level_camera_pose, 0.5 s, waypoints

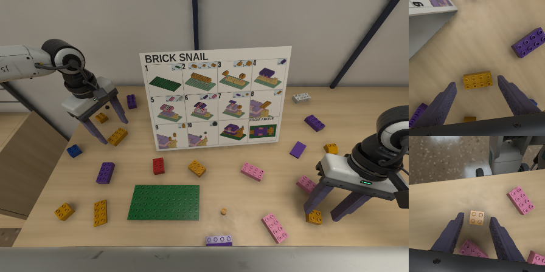R 293 467 104, -7 97 -25, -96 0 27, 54. L -304 471 363, 0 100 0, -47 0 -88, 85. Base. Head 0 54. Camera 519, 0 81 58, 100 0 0
R573617276493597475404500527054 L424618341500600500453500412085 B500500500 E500500

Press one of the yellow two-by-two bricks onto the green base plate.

R573617276493597475404500527053 L423625340500600500454500411085
